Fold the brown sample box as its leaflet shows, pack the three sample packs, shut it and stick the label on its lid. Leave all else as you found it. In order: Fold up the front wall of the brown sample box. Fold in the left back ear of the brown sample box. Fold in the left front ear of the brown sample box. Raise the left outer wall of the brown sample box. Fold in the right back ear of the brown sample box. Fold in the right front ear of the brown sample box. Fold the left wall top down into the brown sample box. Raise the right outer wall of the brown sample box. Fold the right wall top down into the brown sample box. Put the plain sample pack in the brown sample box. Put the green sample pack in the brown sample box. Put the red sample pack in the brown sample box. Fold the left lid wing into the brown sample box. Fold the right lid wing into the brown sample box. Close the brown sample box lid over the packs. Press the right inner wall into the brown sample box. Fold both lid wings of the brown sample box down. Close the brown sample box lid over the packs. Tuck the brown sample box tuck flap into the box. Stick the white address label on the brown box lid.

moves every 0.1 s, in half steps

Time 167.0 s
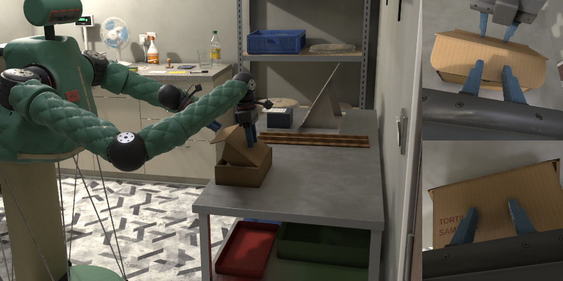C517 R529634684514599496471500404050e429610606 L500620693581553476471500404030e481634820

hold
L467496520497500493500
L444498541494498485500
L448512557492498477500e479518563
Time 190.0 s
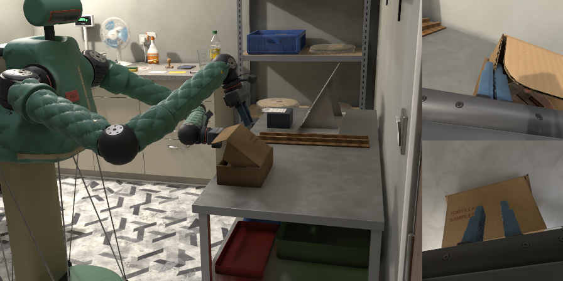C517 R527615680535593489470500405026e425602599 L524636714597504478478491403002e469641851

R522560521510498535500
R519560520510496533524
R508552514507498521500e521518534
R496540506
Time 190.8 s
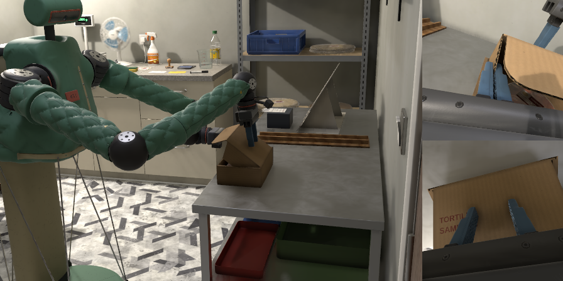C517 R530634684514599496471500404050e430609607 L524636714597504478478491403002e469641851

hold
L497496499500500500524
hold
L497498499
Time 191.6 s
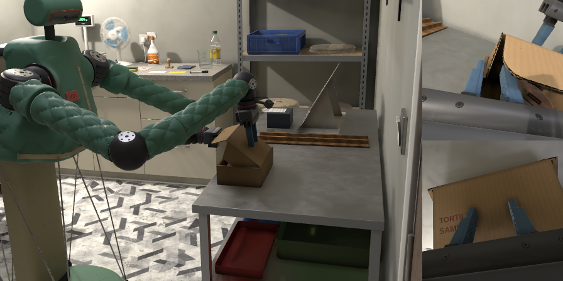C517 R530634684513599496471500404050e430609607 L518636715597504478478491403026e468641852

L394492517503502503500e487514510
L399486508507502510500e492514497
L408476493508502518500e507508475
L420470475511504526500e520504450
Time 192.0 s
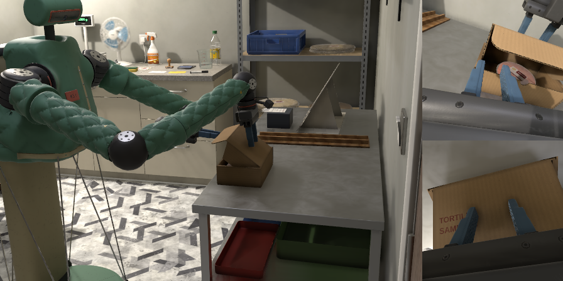C517 R530634684514599496471500404050e429609607 L500634717596512476477493403026e467644852

L442458451513504529500e536496422
L467448433513506531500e543488401
L492448425515506530500e544480399
L512454425515506530500e539476403
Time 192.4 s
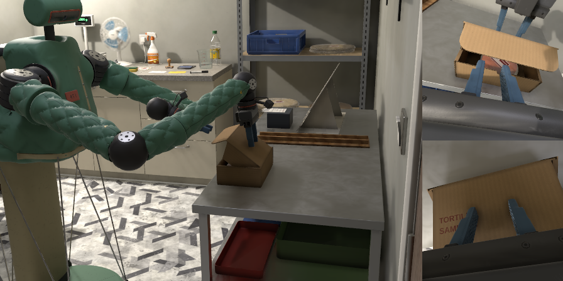C517 R530634684513599496472500404050e430609607 L492625705590535475474497403026e475641834

L536462432513504529500e533472419
L551470441512504528500e527474436
L536482467508504518500
L512490488
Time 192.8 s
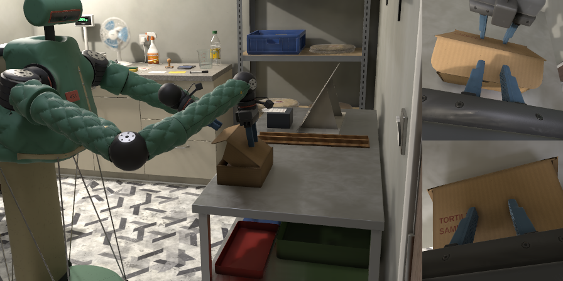C517 R530634684513599496472500404050e430609607 L501619693581553476472500404026e481636820

hold
hold
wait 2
L497498499
L497498497
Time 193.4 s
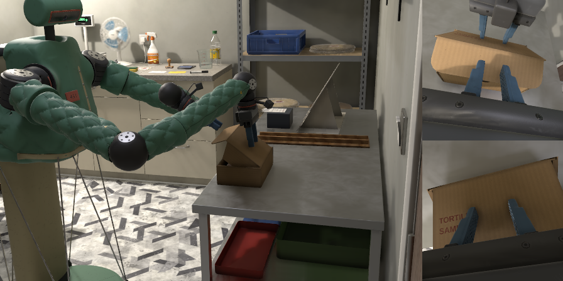C517 R530634684514599496472500404050e429609607 L501619693581553476471500404026e481636819

hold
L497498499
hold
hold
L504512500500500500504
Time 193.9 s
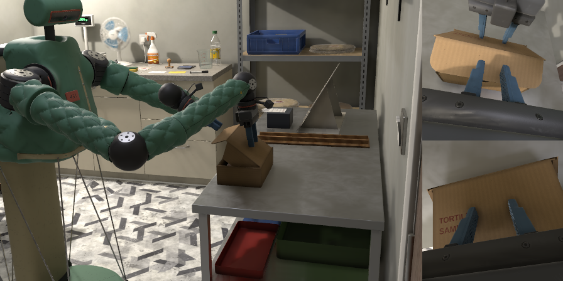C517 R530634684514599496472500404050e429609607 L501620693581553476471500404026e481636819

L511526500499498498500
R499500503 L513534499498498496500
R500500504 L512534497499500492500
L512534497497500488500e489514520
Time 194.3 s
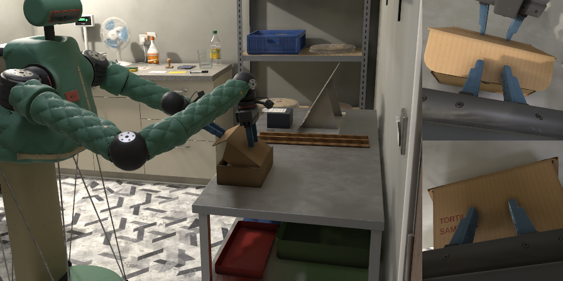C517 R530634684513599496471500404050e430609607 L504627692583550476472500404030e479639822

R497500503 L512534497496500486500
R496500502 L516530496496500486500
R496500502 L519528494496500486500
R496500502 L521522493496500484500
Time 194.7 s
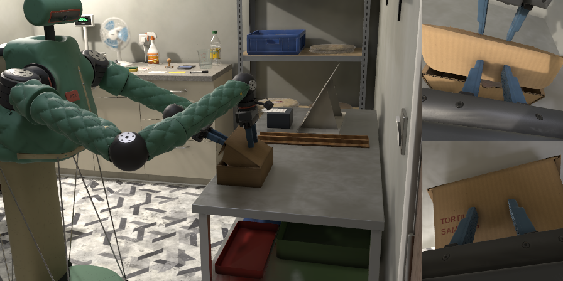C517 R530635685513599496471500404050e430610607 L507634691588540474472500404030e477642825

R494502502 L517518495496500484500
R492506501 L508520499497500488500
R488510503 L500520500
R488514503 L494516501e495506504
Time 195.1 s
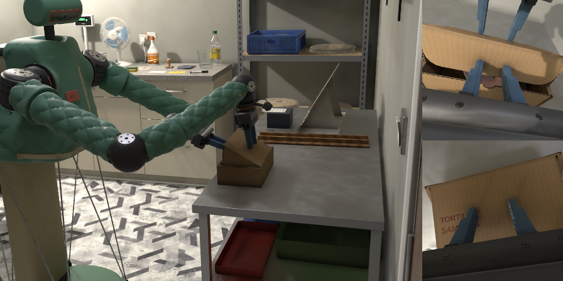C517 R529636685514599496471500404050e429611607 L508638691590534474472500404030e474645827

R486514504 L492512501e498504505
R488514503 L492508501e497504503
R488516503 L488504503e496506502
R490518502 L469494509e495508504
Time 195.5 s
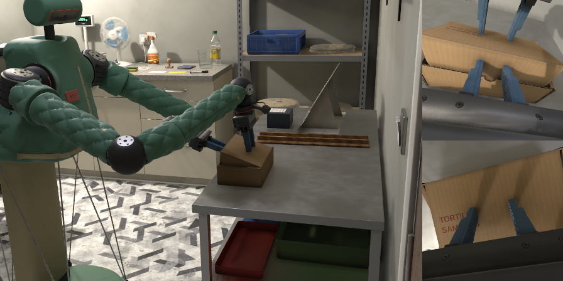C517 R527639686514599496472500404050e428612606 L506640692590534474472500404030e474646827

R488522503 L450490521500500500505e494508511
R493522503 L462488553e490498548
R491520504 L486488589e482486590
R475496508 L503488610e475476615
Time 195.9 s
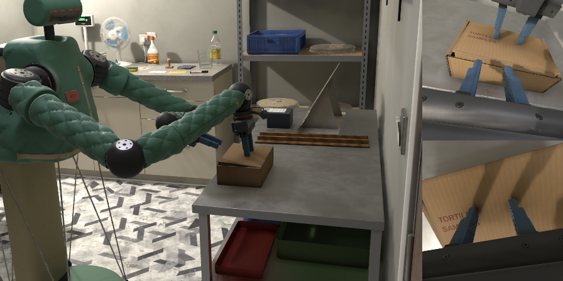C517 R526643686514599496471500404050e427615606 L500638705590534474472500404035e472645837

R454476515 L506488611e472470618
R436472519 L508490610504500498500e468464620
R430486519 L509492607509502496500e464456620
R451506512 L514494605515504494500e462446616
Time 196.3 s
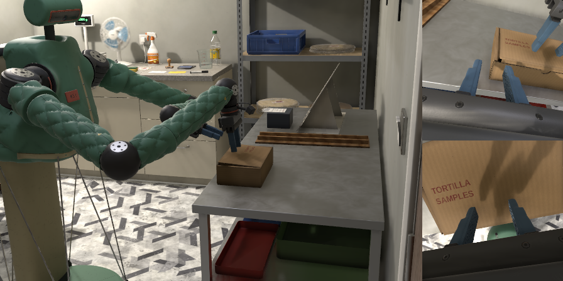C517 R513640690514599496471500404050e424616602 L502637728591534474471505404035e465637863

R476522506 L521496604518504492500e459440613
R490530502 L528498606524506490500e453436609
R494526501 L529498603529508487500e450432602
R493516499 L529500603531508487500e447430594
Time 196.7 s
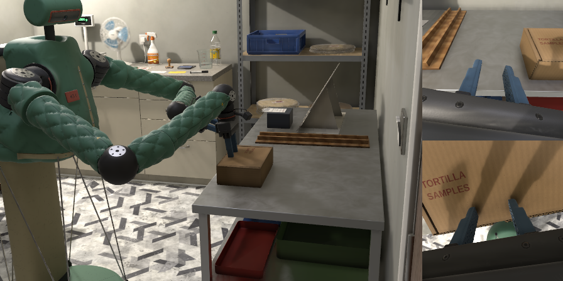C517 R512645691514599496471500404050e422619602 L508637750592531475467524409035e455623887

R498502496500500500480 L530500600531508487500e444432587
R522482484502498504500 L531498602533508486500e439434582
R548466469503500507500 L533498603533508486500e435436578
R560456463502500510500 L532500600531508487500e436438569
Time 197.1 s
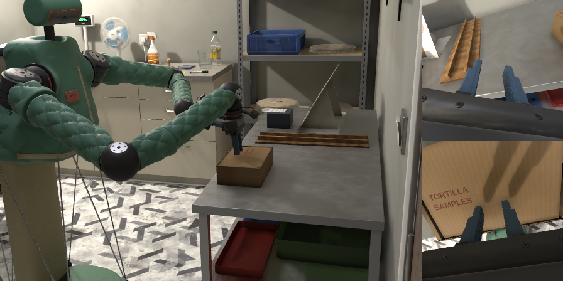C517 R518641687510599497472500404030e424617602 L515638772593527477466548419035e441609906

R562456463502500510500e534460524 L532500600531508487500e435438562
R561456465503500507500e534438518 L531498602533508486500e435442556
R558456462503500507500e533432516 L531498604533508486500e434446550
R536468476 L531498602533508486500e438448544
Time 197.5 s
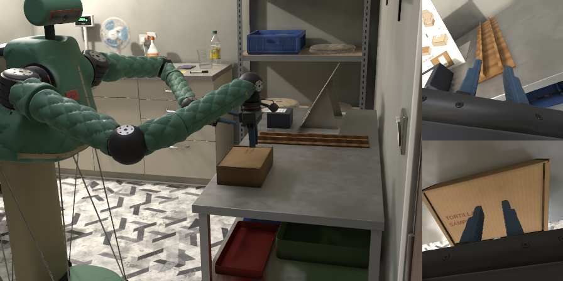C517 R531633679503600499472500404030e429605605 L523638794594524477467569435035e426595919

R511488491 L531498602533508486500
L532498600533508486500
L531500602533508486500
L531500602533508486500
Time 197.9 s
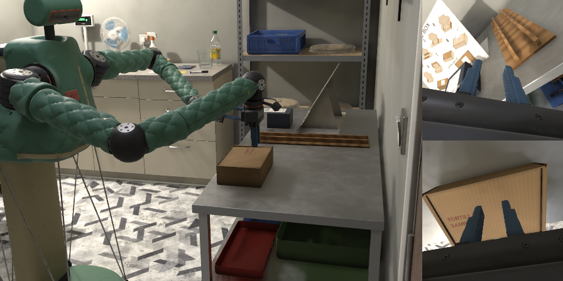C517 R532633679503600499472500404030e430603605 L529639813595520477471584453035e413585926

L531498602533508486500
L532498601531508487500
L532498601531510487500
L530498600533510486500
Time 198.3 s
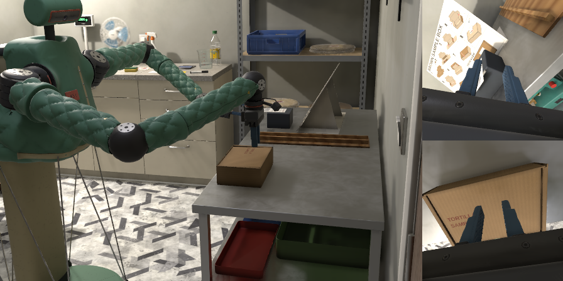C517 R532633679503600499472500404030e430603605 L536639835595516475478594476035e402577931

L531500602533508486500
L530500600530508485500
L530498596531506487500
L516498558520504491500
